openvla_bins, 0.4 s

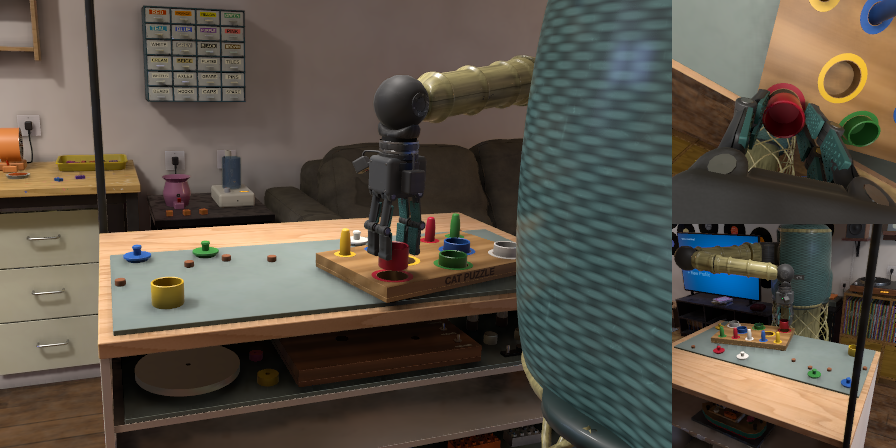R 96 33 1075, -3 97 24, 82 -11 56, 48. Camera 380, 2 -97 -24

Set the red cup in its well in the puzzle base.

127 129 127 128 128 128 85
